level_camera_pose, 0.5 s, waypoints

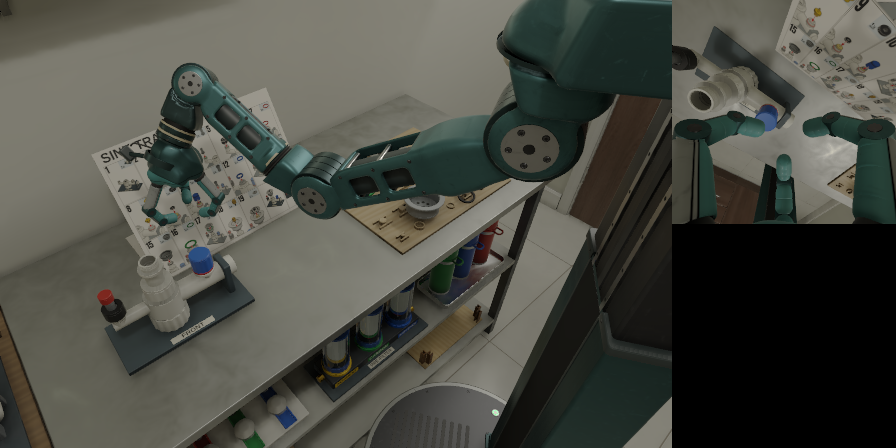R -287 576 659, -2 100 -1, 69 2 72, 47, tips 0 -32 136, 27 16 137, -27 16 136. Base. Camera 783, -1 68 73, 100 2 0
R428644415498600499569502572047t500500500i500500500m500500500 B500500500

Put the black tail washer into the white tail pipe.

R464647449492600498594508533047i500501500
